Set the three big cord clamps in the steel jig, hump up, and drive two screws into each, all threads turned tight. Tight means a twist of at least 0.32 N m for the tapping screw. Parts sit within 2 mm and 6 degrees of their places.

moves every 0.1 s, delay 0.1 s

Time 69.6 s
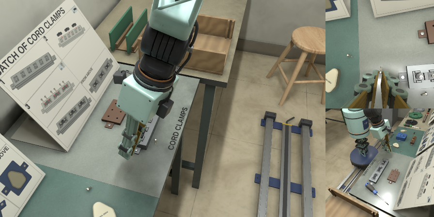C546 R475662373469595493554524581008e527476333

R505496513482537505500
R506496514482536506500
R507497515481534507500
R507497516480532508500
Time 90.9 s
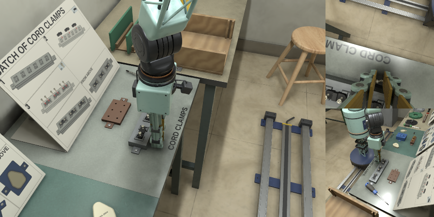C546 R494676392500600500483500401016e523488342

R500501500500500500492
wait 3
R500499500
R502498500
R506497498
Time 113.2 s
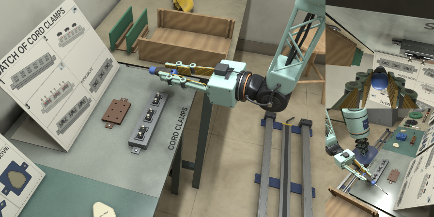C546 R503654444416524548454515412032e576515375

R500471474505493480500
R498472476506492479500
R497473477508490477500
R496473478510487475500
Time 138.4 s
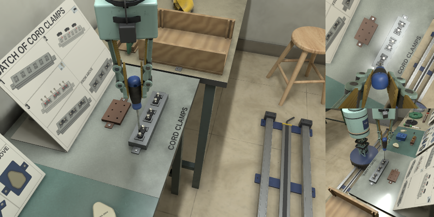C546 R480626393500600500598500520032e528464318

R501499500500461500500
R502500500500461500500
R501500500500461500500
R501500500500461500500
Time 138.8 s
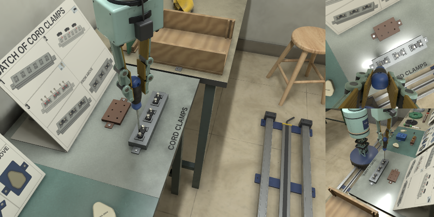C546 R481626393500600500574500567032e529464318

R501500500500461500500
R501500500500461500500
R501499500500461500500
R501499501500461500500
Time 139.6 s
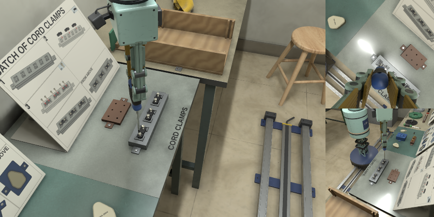C546 R481626393500600500464500593032e529464318

R500502501500461500500
R500502501500461499500
R500503501500474500500
R499506500500493500500
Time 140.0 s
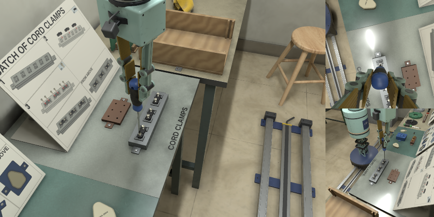C546 R482627394500600500414500552032e529464319

R500506500500512500500
R500505499500529500500
R500505499500538501500
R500505499500541500500
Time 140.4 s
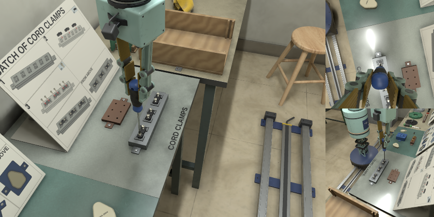C546 R482628394500600500430500571032e529465319

R500505499500541500500
R500505498500541500500
R500505498501542501500
R499505499500542500500
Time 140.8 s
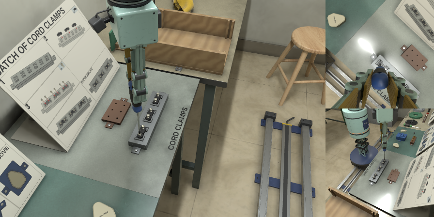C546 R482628393500600500483500599032e529464319

R499505500500541500500
R499505500500541500500
R499505499501541501500
R499505499500541500500
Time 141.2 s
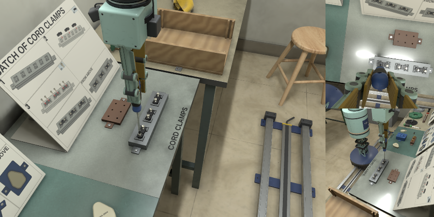C546 R481628393500600500543500590032e528464319

R499505499500542500500
R499505499500542500500
R499505499500541500500
R499505500500541501500
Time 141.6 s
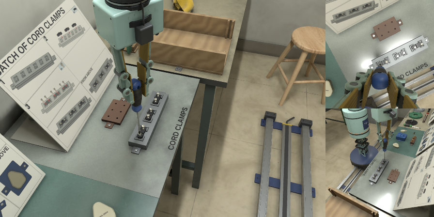C546 R480628393500600501587499549032e528464318

R499505500499541501500
R499505501499541501500
R499505501499542501500
R499505500500542501500
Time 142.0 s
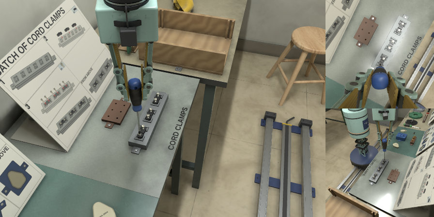C546 R480628393501600500600499498032e528465319

R499505500500541501500
R499505501500541501500
R499505502500541501500
R500505502500541501500
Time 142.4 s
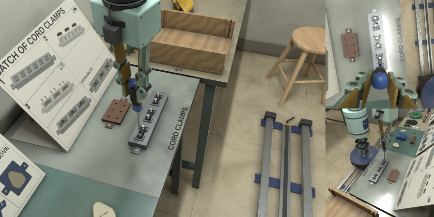C546 R480628393501600501576500435032e527465319

R500505502500541501500
R500505501500542501500
R500505501501542501500
R500505501501541501500
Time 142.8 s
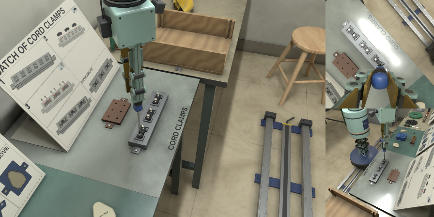C546 R480628394501600500532499405032e527466320

R501505501501541501500
R501505502500541501500
R501505501501542501500
R501505501501541501500
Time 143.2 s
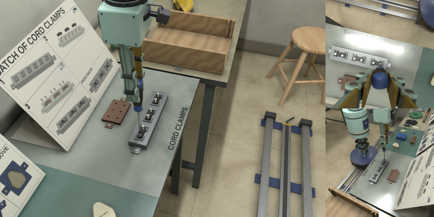C546 R480628394501600499473500404032e527466320

R501505500501529501500
R500505501501513501500
hold
hold
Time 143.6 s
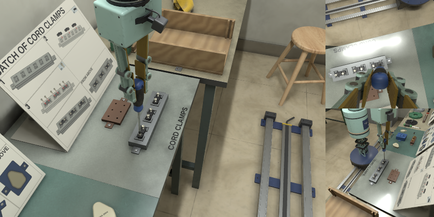C546 R480628395500600500437500422032e528466320

R500499499501496500500
R499494499501488500500
R499493499500476500500
R499496500500465500500
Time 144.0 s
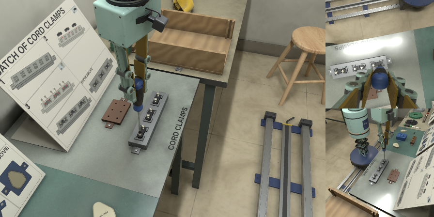C546 R480627394500600501448501415032e528465319

R499500500500460500500
R499500499500459500500
R499500499500460500500
R500500498499460499500
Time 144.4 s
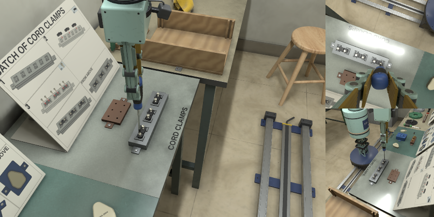C546 R480627394500600501507501400032e528464319

R500500498500460499500
R499500499500460500500
R500499499500459500500
R501500499500459500500
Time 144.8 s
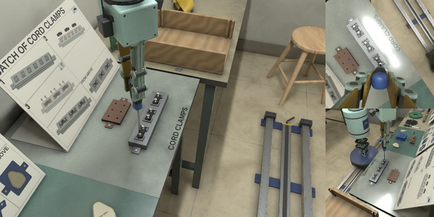C546 R480627393500600500557500418032e528464319

R501500499500460500500
R501500499500461500500
R501499499499461500500
R501500499500461500500
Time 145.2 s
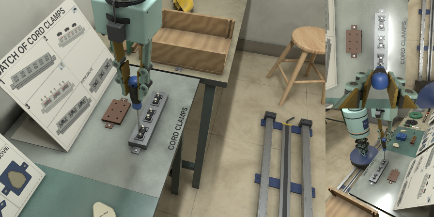C546 R480627393500600500597500474032e529464318

R501500499500460500500
R501500499500460499500
R501499499500460499500
R501500500500460500500
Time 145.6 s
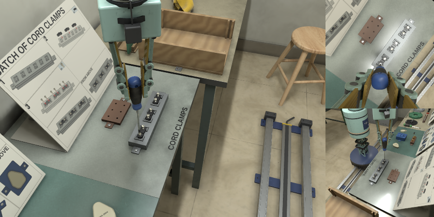C546 R480627393500600500594500534032e529464318

R502500500500460500500
R502500500500461500500
R501499500500461500500
R501499501500461500500
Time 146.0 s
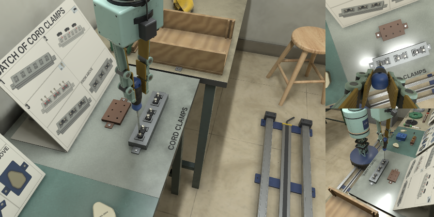C546 R481627393500600500557500582032e529464318

R501500501500461500500
R501500501500461500500
R501500501500462500500
R501500501500462500500
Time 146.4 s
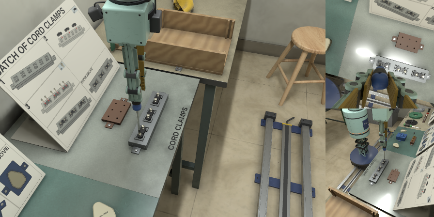C546 R481626393500600500500500600032e529464318

R500501501500461500500
R500501502501461500500
R500502502501461500500
R500501501500461500500
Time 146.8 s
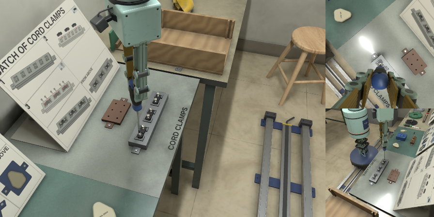C546 R482627394500600500444500583032e529464319

R500501501500461500500
R500503501500473500500
R500507500500492500500
R500507500500513500500
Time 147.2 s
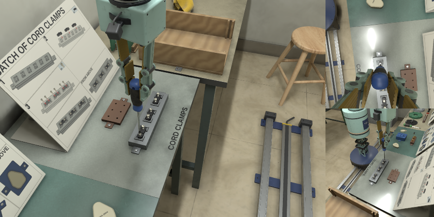C546 R482628394500600500413500549032e529465320

R500504499500529500500
R500505499500538500500
R500505498500541500500
R500505498500541500500
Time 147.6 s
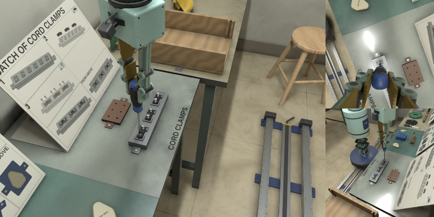C546 R482628394500600500436500576032e529465320

R500505498500541500500
R500505499500542500500
R499505499500542500500
R499505499500541500500
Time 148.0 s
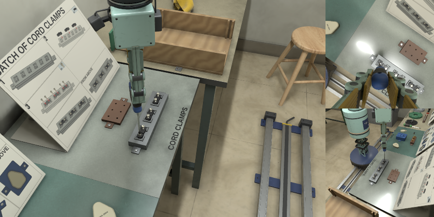C546 R482628393500600500499500600032e529465319

R499505499500541500500
R499505499500541501500
R499505499500541501500
R499505499500541500500
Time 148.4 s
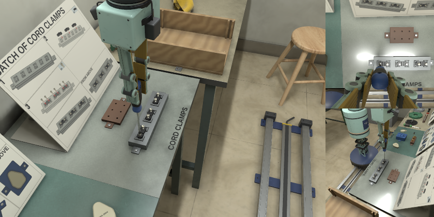C546 R481628393500600500550500587032e528465319

R498505499500542500500
R498505500500542500500
R499505500500541501500
R499505500500541501500
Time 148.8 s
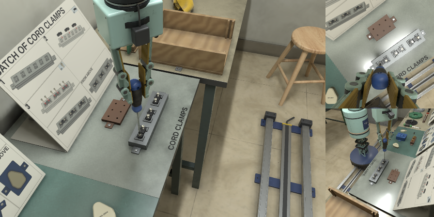C546 R480628393501600500593499535032e528465319

R499505500500542501500
R498505501500542500500
R498505501500541500500
R499505501500541501500
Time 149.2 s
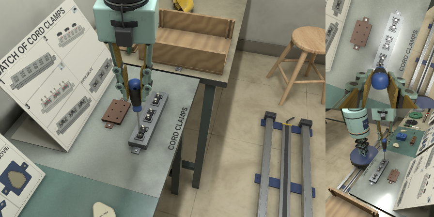C546 R480628393501600500597499475032e527465319

R500505501501541501500
R500505501500541501500
R499505502500542501500
R500505502500542501500
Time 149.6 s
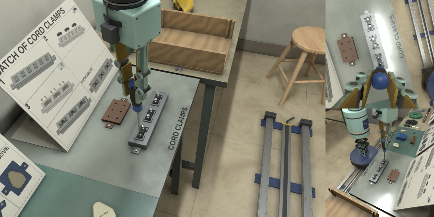C546 R480629393501600500571500430032e527465319

R500505501501542501500
R500505501501543501500
R500505501501542501500
R500505502500541501500
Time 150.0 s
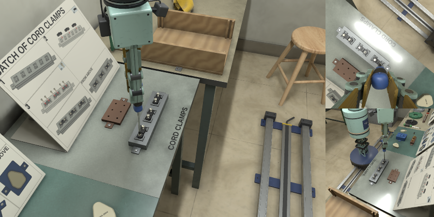C546 R480629394500600500516500401032e527466320

R501505501501542501500
R501505501501542501500
R501505501501540500500
R500505501500528500500
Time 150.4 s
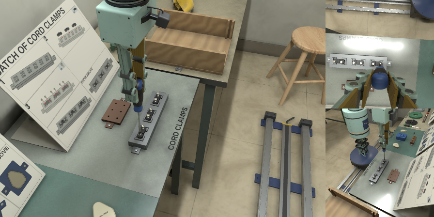C546 R480629394500600500450500413032e528466320

hold
R500504500501503501500
hold
R500504500
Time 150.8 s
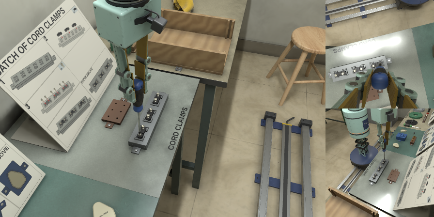C546 R480629395500600500437500422032e528466321

R500500499501497500500
R500494499501490500500
R499493499500478500500
R499496499500466500500
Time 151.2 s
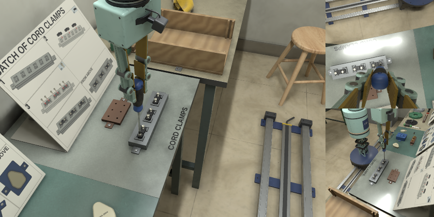C546 R480627394500600501446500416032e528465319

R499500499500461500500
R499500499500460500500
R499499499500460500500
R500500499499460499500
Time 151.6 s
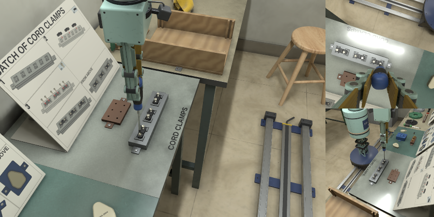C546 R480627394500600501503501400032e528464319

R500500499500460499500
R500500499500460500500
R500500498500460500500
R500500499500459500500
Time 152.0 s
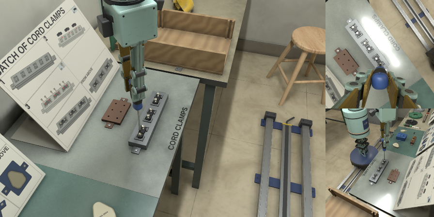C546 R480627393500600500554500416032e528465319

R500500499500459500500
R501499499499460500500
R501499499500461500500
R501500499500461500500
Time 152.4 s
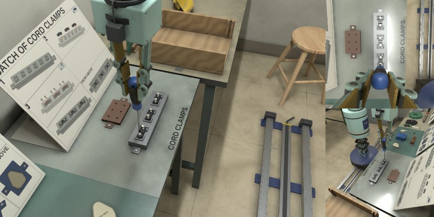C546 R480627393500600500596500471032e528464318

R501500499500461500500
R502500500500461500500
R502500500500461499500
R501499500500461499500
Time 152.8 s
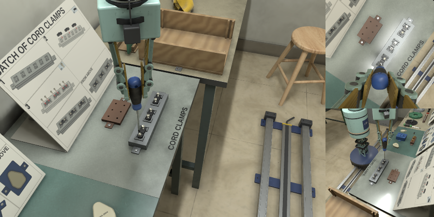C546 R481627393500600500595500531032e529464318

R501500500500461500500
R501500500500461500500
R501500500500461500500
R501500500500461500500
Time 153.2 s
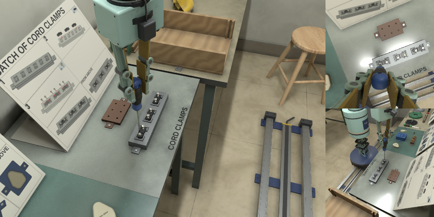C546 R481627393500600500561500580032e529464318

R502500501500461500500
R501499501500461500500
R500499501500460500500
R500500501500460500500
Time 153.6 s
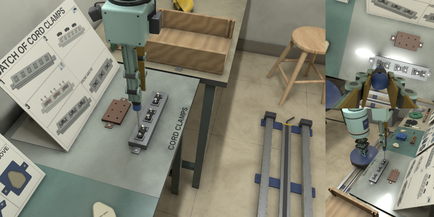C546 R481627393500600500504500600032e529464318

R501501502500461500500
R501501502500461500500
R500501501500461500500
R499502501501461500500
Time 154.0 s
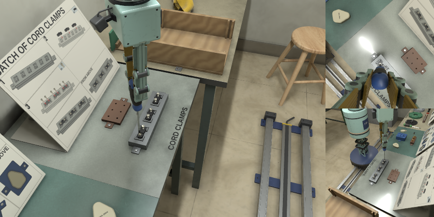C546 R482627394500600500446500584032e529464319

R499502501501461500500
R500503501500470500500
R500506500500489500500
R500506500500509500500
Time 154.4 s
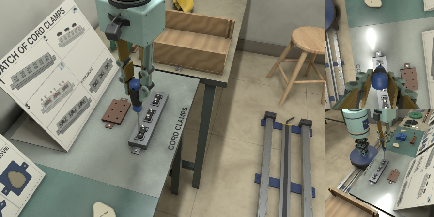C546 R481628394500600500414500550032e529465319

R500504499500526500500
R500505499500536501500
R500505499500540501500
R500505499500541501500
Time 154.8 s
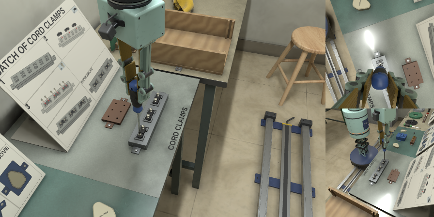C546 R482629394500600500439500579032e529465320

R500505499500542500500
R500505499500542500500
R499505499500541500500
R499505498501541500500
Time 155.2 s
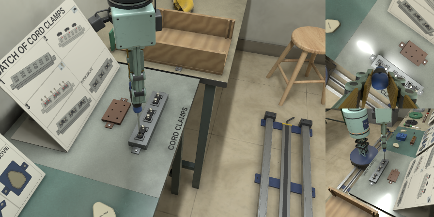C546 R482629393500600500496500600032e528465320

R499505498501542500500
R500505499500542501500
R500505500500541501500
R499505500500541501500
